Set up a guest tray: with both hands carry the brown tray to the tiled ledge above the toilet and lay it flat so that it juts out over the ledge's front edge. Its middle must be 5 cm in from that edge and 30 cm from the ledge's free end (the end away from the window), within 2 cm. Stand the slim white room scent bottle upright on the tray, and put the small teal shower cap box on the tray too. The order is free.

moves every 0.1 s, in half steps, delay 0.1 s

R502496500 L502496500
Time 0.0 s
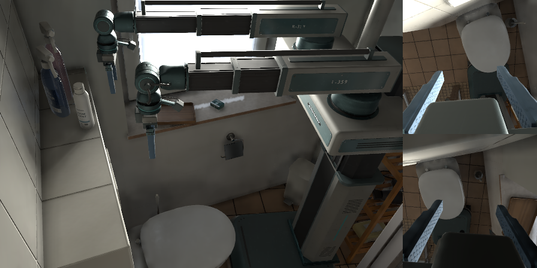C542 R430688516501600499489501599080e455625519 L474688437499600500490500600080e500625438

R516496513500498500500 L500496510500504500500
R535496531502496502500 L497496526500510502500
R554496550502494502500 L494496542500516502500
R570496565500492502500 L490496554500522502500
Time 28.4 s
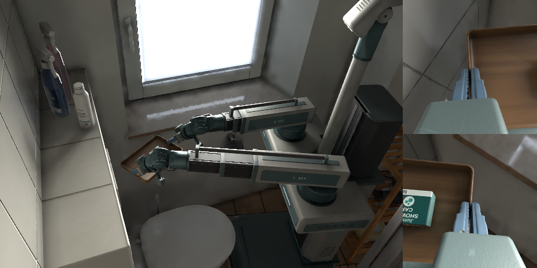C542 R477774529444575535554500584004e536726514 L445774481444575536554500584003e505726456

R479498425500468500500 L534496395500468500500
R479498423500468500500 L536498395498466500500
R479498419498466500500 L540496395498464500500
R479498419498464500500 L544496398500464500500
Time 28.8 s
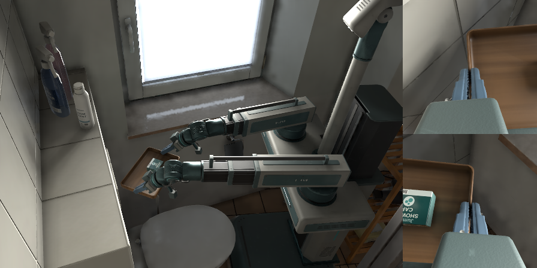C542 R472774512438575520531500595004e534726507 L453774457437575521531500595003e517726445

R479498415500464500500 L546496398500464500500
R481498413500464500500 L548496400498464500500
R481498411500462500500 L552496402498462500500
R481498409500462500500 L554496404498460500500
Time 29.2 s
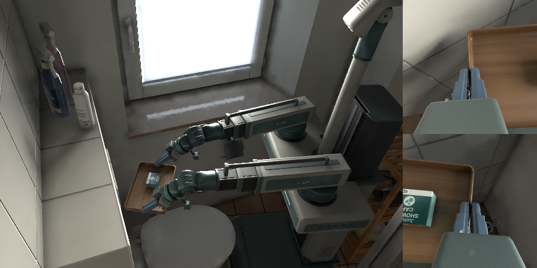C542 R467774494434575505507500600004e532726502 L462774437434575505508500600003e527726438

R482498407500462500500 L554496408500462500500
R484498407500464500500 L553496412500462500500
R487498415500468500500 L549496424498466500500
R489498428500470500500 L542496436498470500500
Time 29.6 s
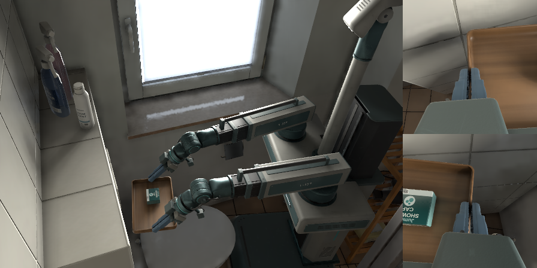C542 R462774471436575485477500597004e525726492 L475774415436575485478500597003e540726430

R492498442500476500500 L536496449498474500500
R496498456500482500500 L527496463498480500500
R499498480 L515496481
R502498496
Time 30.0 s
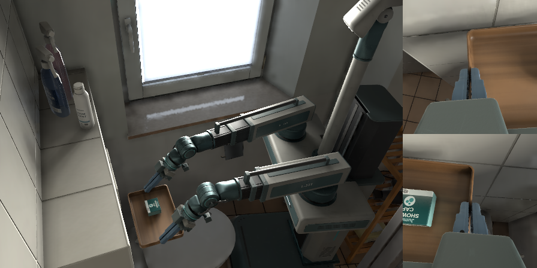C542 R461774461438575476465500594004e521726488 L481774407438575477465500594003e543726428

hold
L500496500500498502500
R504498504500498500500
hold
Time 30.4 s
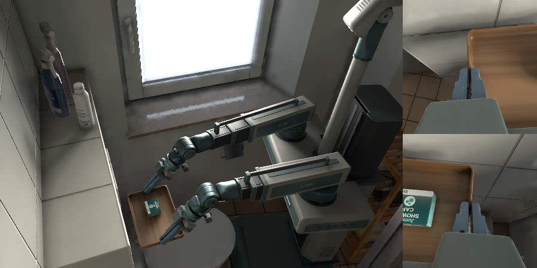C542 R461774461438575476465501594004e521726487 L481774407438575477465500594003e543726428

hold
hold
R504496504 L500492500
R504490504e500492502 L500486500e500492502
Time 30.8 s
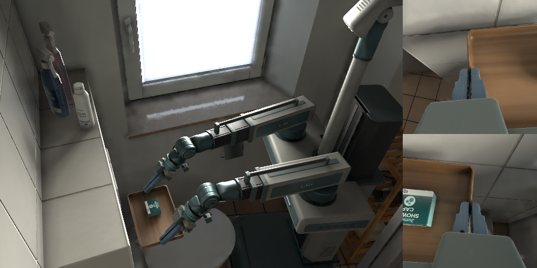C542 R461774461438575476465501594004e521726488 L481773407438575477465500594003e544726428

R504482504e500484502 L502478498e498484502
R504474504e500476502 L502472498e498476502
R504468504e500470502 L500466500e498470502
R502462504e498464502 L500460500e498464502
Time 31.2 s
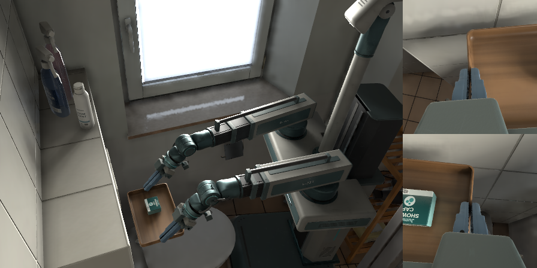C542 R461769461438575476465501594004e522721488 L481768407438575477465500594003e544721428

R502458504e500460502 L500454498e498460502
R504452504e502458502 L500448498e502458504
R504446504e506458504 L502444500e504458504
R504444504e506458504 L502440500e506458506
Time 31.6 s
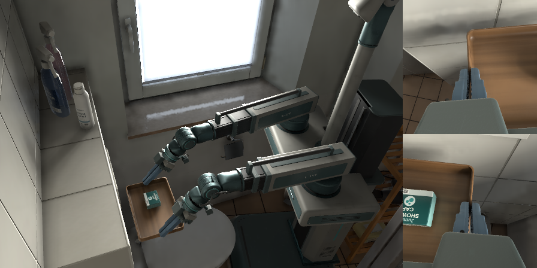C542 R461759461438574476464501593004e522712488 L481759407437574477465500594003e544712428

R504446504e504458502 L500444500e502458504
R504448504e502456502 L500444498e500456502
R504448502e502458502 L502444498e500458504
R504448504e502458502 L502446498e500458504
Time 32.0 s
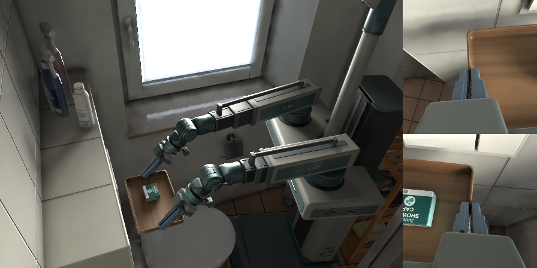C542 R460750461437574476465501593004e522704488 L480749407437574476465500594003e544704428

R504450504e500456502 L500446500e498456502
R504450504e500456502 L500446500e498456502
R504450504e500458502 L502446500e500458504
R504450504e502458502 L502446500e500458504
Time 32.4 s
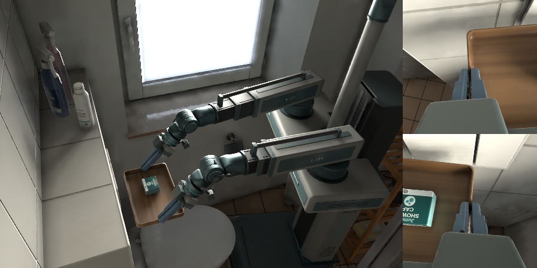C542 R461738461437574476464501593004e522692488 L481738407437574476465500594003e544692428

R504450504e502458502 L500446500e500458502
R504448504e502458502 L500446498e500458502
R504448504e502456502 L502444498e500456502
R504448504e502458502 L502444500e502458504
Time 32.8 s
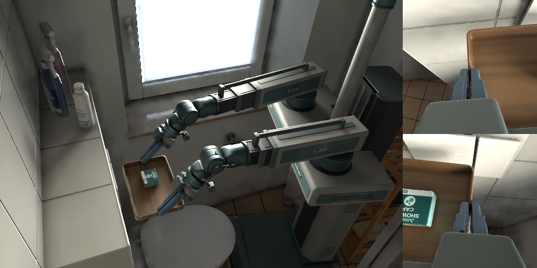C542 R460730461437574476465501594004e522684488 L480729407436574477465500594003e544684428

R504446504e502456502 L502444500e500456504
R504450504e500458502 L502448500e498458502
R504450504e500458500 L502448498e498458502
R504448504e500456502 L500446498e498456502
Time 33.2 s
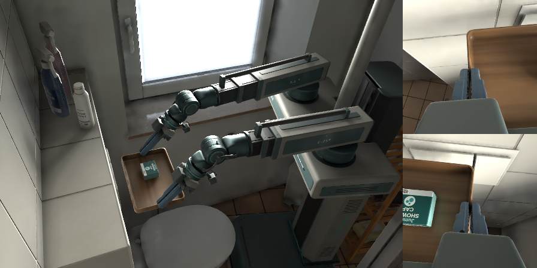C542 R461718461437574476464501593004e522672488 L481718407437574476465500594003e544672428

R504450504e502458502 L500446500e500458502
R504448504e500458502 L502446500e500458504
R504450504e500458502 L502448500e500458504
R504448504e502458502 L502444500e500458504
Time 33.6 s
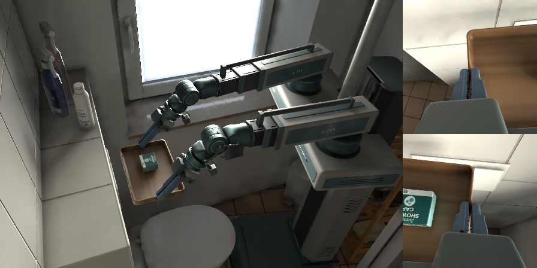C542 R460708461437574476464501593004e522662488 L481708407437574476465500594003e544662428

R504448504e502458502 L502446500e500458502
R504448504e502458502 L502446500500498496500e500458502
R504448504e502458502 L500446498e500458502
R504448504e502458502 L500446498e500458502
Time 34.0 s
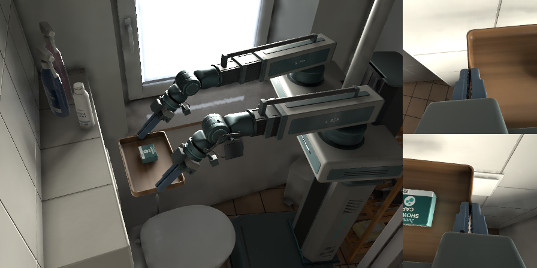C542 R460698461437574476465501593004e522652488 L480698407436574476465500594003e544652428

R504448504e502458502 L502446500e500458502
R504448504e502458502 L502446500e500458504
R504450504e500458502 L502448500e500458502
R504450504e502458502 L502448500e500458502
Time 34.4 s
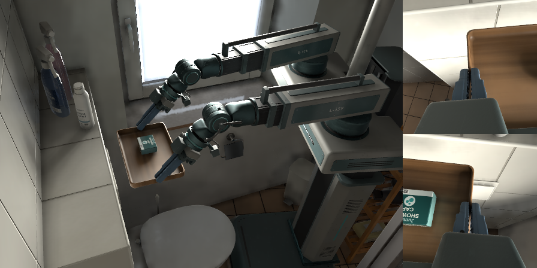C542 R460690461437574476464501593004e522644488 L480689407437574476465500594003e544644428

R504450504e500456500 L502448498e498456502
R506456504e498458500 L502452500e496458500
R506462504e496458500 L502460500e494458500
R504470504e496470500 L502468500e496470500
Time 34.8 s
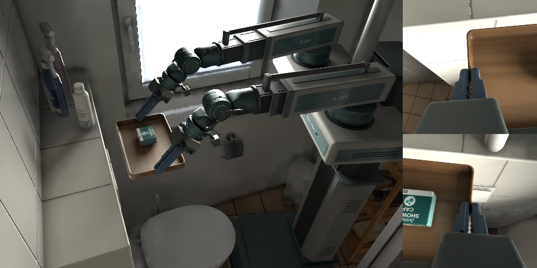C542 R461679461438575476465501594004e522632488 L481679407438575477465500594003e544632428

R504480504e500480500 L502476498e498480502
R504486504e500488502 L502484500e498488502
hold
hold
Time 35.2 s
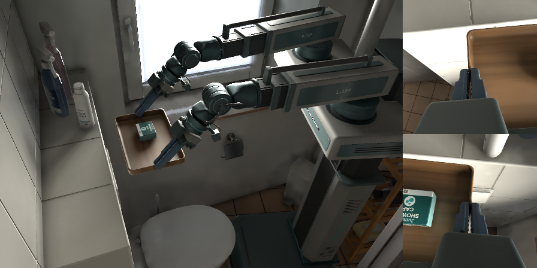C542 R461676461439575476464501593004e521629488 L481676407438575477465500594003e544629428

hold
hold
R488496494500500500500 L484494491500500500500
R471496483 L467494483
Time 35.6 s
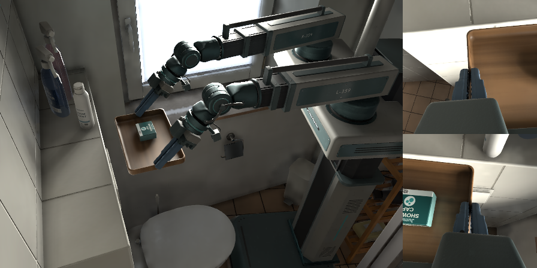C542 R459676460438575476465501594004e520629487 L479676406438575477465500594003e542629427

R453498476500502500500 L449496474500502500500
R443498472 L435498472
R431496467500502502500 L423496465498504502500
R423496463500504502500 L413496461
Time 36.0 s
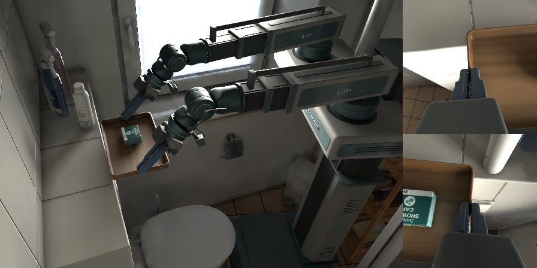C542 R446676454438575478467500594004e507629480 L465676400437575479468500595003e528629420

R419496463 L410496459500504502500
R421496463500504500500 L411496461
R431496467 L423494465500502500500
R443494474500502500500 L435494472498502502500
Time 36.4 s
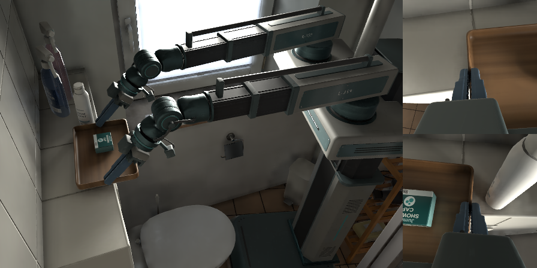C542 R428677445437575480470500595004e490629470 L445676391437575481471500596003e509629411

R457494482 L451494478
R470496487500500500500 L467494485
R486494493 L484494493
R500494500500500500500
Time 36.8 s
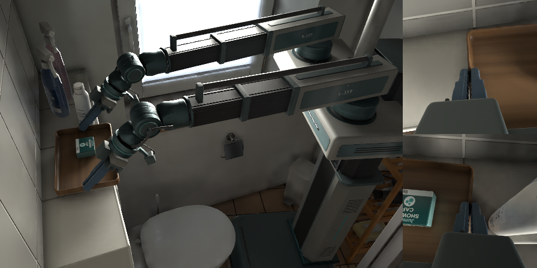C542 R420677442437575481471500596004e483629466 L437676387436575481472500596003e501629407

L502494502
L502496502500500500500
hold
R502496502
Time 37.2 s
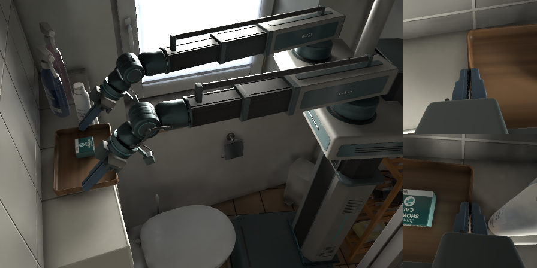C542 R421676442437575481472500596004e483629466 L437676387436575481472500596003e501629407

R504496502
R504506502e500510502 L502504502e498510500
R504520502e500526502 L502520502e500526500
R502530502e500536502 L502530500e500536500
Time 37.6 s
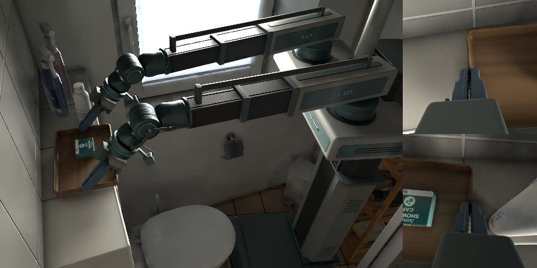C542 R421679442437575481472500596004e483632466 L437679387436575481472500596003e501632407

R502528502e500534502 L502528500e500534500
R504516502e500520502 L502516502e498520500
hold
L502498502500498500500
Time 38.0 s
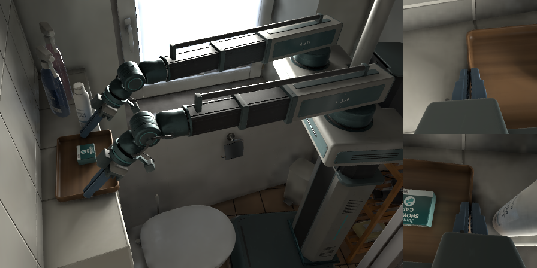C542 R421683442437575481471500596004e483636466 L437683387436574481472500596003e501636407

hold
hold
R502498502500500500523 L502500500500500500523
hold
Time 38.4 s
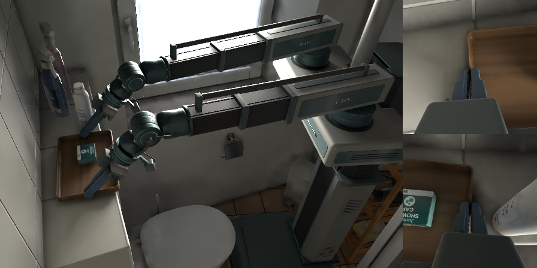C542 R421683442437575481472500596004e483636466 L437683387436574481472500596003e501636407

hold
hold
hold
L500496500500498500500
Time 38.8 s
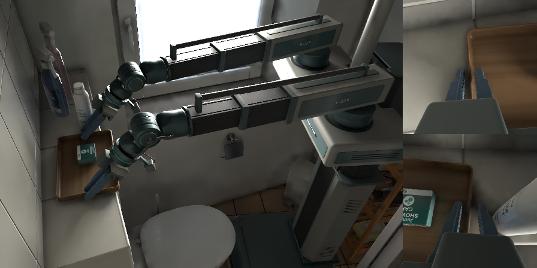C542 R421684442437575481472500596027e483636466 L437684387436575481472500596026e501636406

hold
hold
R502492500500500502500 L504492502500500502500
R500482500498500508500 L502482502498500510500
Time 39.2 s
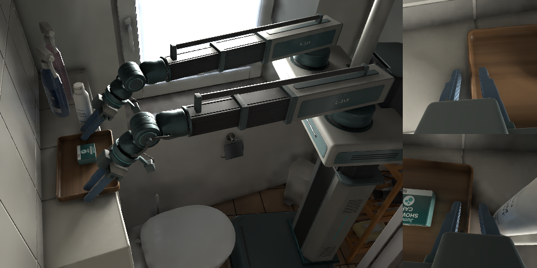C542 R421683442436575481471500596027e483636466 L437683387436574481472500596026e501636407

R504468502493500518503 L506468500495500516507
R516452507491500526500 L520456497493500524500
R534448513493498528512 L538452489491500524527
R561458526495500522500 L565466480495500516500
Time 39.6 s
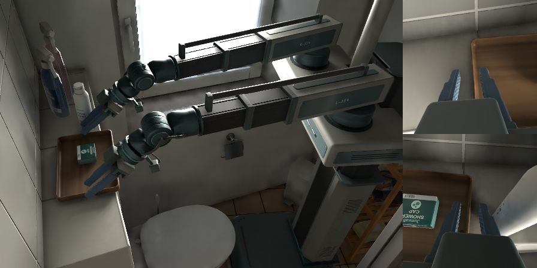C542 R424675443425562477471500596036e493636470 L441676385425563478472500596043e511636408

R574470541495500514528 L583482473498500508527
R560482558498500508500 L589490469
R531490571498500504528 L583494473500500502513
R507494566 L565496478
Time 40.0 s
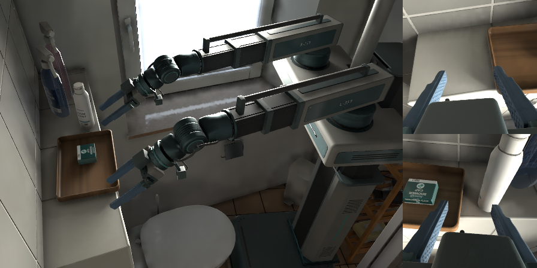C542 R436671455421556476471500596078e508636482 L459674379423559477472500596080e530636404

R496496548 L545498486
R497498526 L524498493
hold
hold
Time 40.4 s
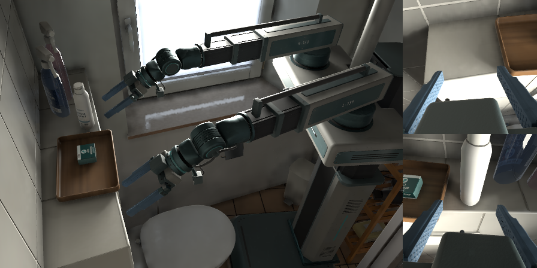C542 R435671461421556476471501596080e508636487 L465674377423559477472500596080e536636402

hold
R502496502
hold
R502496504 L504498504
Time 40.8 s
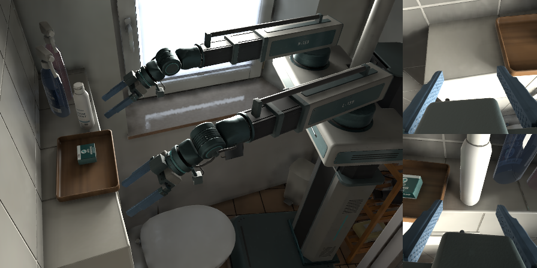C542 R435671461421556476471501596080e508636487 L465674377423559477472500596080e536636402

hold
R504496504
L502496502
hold
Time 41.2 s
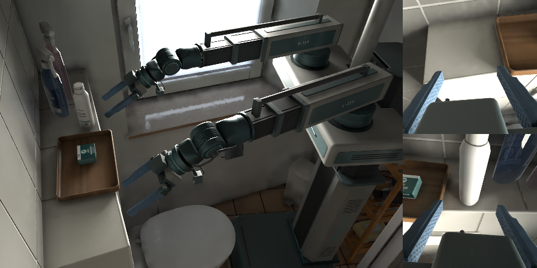C542 R435671462420555476471501596080e508636488 L465674377423559477472500596080e536636403

R502498502500500500497
R490498498
R472496493
R456496488500500500497
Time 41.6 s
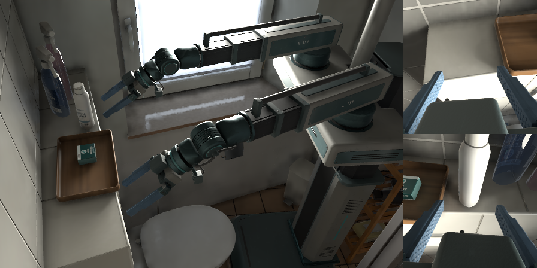C542 R432671461420556476471501596077e505636487 L465674377423559477472500596080e536636403

R448496486
R447496484500500500497
R449496484
R454496486500500500497
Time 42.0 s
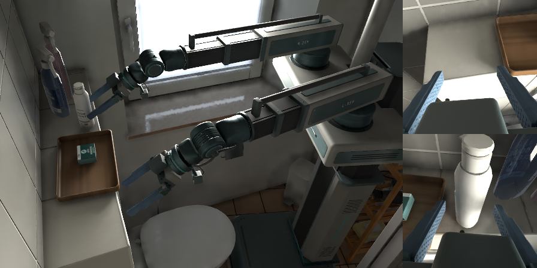C542 R420671457420556476471500596072e493636483 L465674377423559477472500596080e536636403

R462496491
R476496495500500500497
R492496500
hold
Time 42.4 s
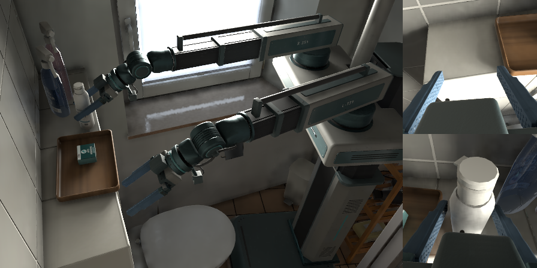C542 R414671456421556476471500596066e487636481 L465674377423559477472500596080e536636403

R504496502500500500497
hold
R502496502500500500497
hold
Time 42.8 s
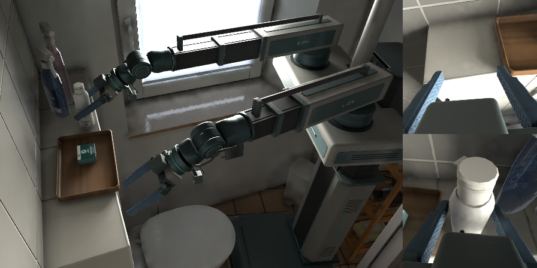C542 R414671456421556476471500596060e487636481 L465674377423559477472500596080e536636403

R502496502500500500497
hold
R502496502500500500497
hold
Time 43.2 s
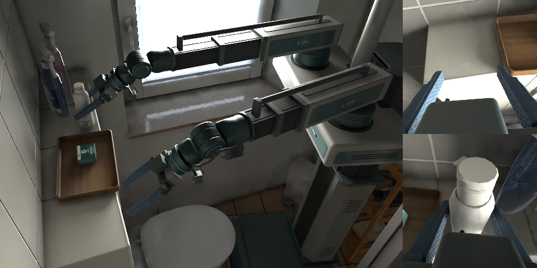C542 R414671456421556476471500596054e487636481 L465674377423559477472500596080e536636403

R502496502500500500497
hold
R502496502500500500497
hold
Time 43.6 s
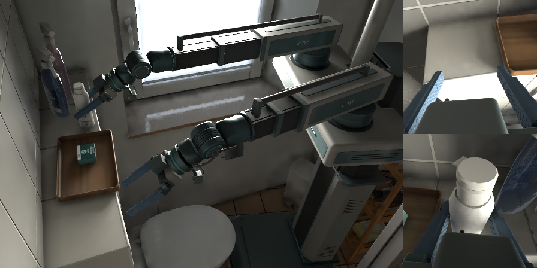C542 R414671456421556476471500596048e487636481 L465674377423559477472500596080e536636403

R504496502500500500497
hold
R502496500500500500497
hold
